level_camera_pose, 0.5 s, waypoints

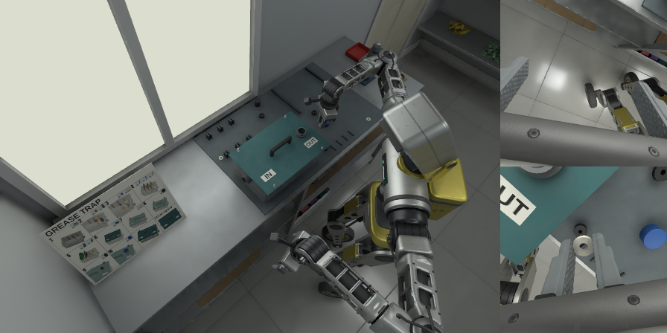R 322 1022 829, 0 100 0, -19 0 98, 20. L 126 956 254, -20 95 23, 59 -7 80, 110. Base. Camera 1219, 1 86 51, 100 -1 0
R581755457500600500481500598020 L532739313480595523559493580110 B500500500

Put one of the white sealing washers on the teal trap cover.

R558745430500600500481500598015 L531739313480595523559493580110
